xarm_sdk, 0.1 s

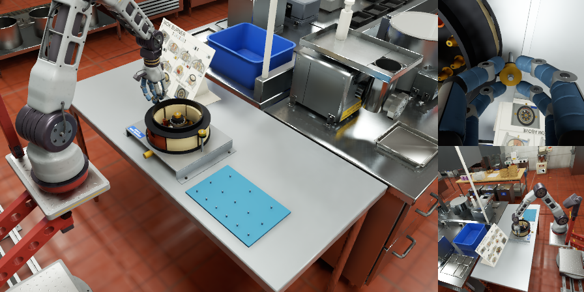R 738 143 147, 0 0 -100, -16 99 0, 12, tips 18 -15 147, 18 14 147, -18 15 147, -18 -15 147. Base. Camera 31 -988 1012, 52 55 -65, 74 -67 3
arm.set_servo_cartesian([738.4, 142.9, 147.5, 179.7, -0.2, -170.7])
arm.set_gripper_position(84)
arm.move_thumb(18.4, -14.7, 146.7)
arm.move_index(18.4, 13.7, 146.8)
arm.move_middle(-18.4, 14.8, 146.8)
arm.move_ring(-18.4, -14.5, 146.8)
base.move(0.0, 0.0, 0.0)

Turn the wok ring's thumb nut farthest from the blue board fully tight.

arm.set_servo_cartesian([738.8, 142.5, 146.4, 179.7, -0.1, -162.5])
arm.set_gripper_position(32)
arm.move_thumb(18.4, -10.9, 146.7)
arm.move_index(18.4, 9.5, 146.3)
arm.move_middle(-18.4, 10.5, 146.3)
arm.move_ring(-18.4, -10.4, 146.3)
